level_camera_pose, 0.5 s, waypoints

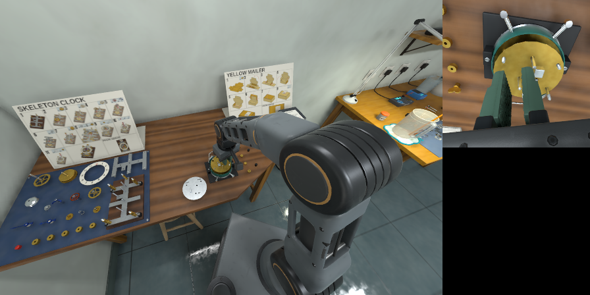R 20 541 357, 0 100 0, -82 0 -58, 16. Base. Head 17 52. Camera 643, 0 79 61, 100 0 0
R505635339500600500418500442016 B500500500 E500500

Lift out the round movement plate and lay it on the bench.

R497637340500600501404500471016
